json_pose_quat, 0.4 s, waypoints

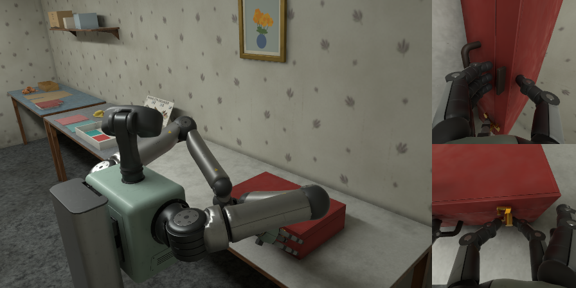R 570 -136 82, 77 -1 -64, -3 -100 -2, 11, tips 0 -13 145, 23 92 137, 0 16 150, -23 92 137. L 599 16 109, 80 -1 -61, 61 -4 80, 41, tips 0 30 145, 23 -28 147, 0 -29 147, -23 -29 146. Base. Camera -362 -874 949, 60 71 -36, 74 -66 -6
{"right": {"position": [0.570, -0.136, 0.082], "rotation": [0.002, -0.906, 0.015, -0.422], "gripper": 0.011, "thumb": [0.000, -0.013, 0.145], "index": [0.023, 0.092, 0.137], "middle": [0.000, 0.016, 0.150], "ring": [-0.023, 0.092, 0.137]}, "left": {"position": [0.599, 0.016, 0.109], "rotation": [0.312, 0.647, 0.620, 0.316], "gripper": 0.041, "thumb": [0.000, 0.030, 0.145], "index": [0.023, -0.028, 0.147], "middle": [0.000, -0.029, 0.147], "ring": [-0.023, -0.029, 0.146]}, "base": [0.000, 0.000, 0.000]}

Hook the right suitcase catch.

{"right": {"position": [0.571, -0.134, 0.082], "gripper": 0.000, "index": [0.023, 0.092, 0.138], "middle": [0.000, 0.006, 0.146]}, "left": {"position": [0.599, 0.016, 0.106], "rotation": [0.310, 0.648, 0.621, 0.314], "gripper": 0.026, "thumb": [0.000, 0.025, 0.144]}}
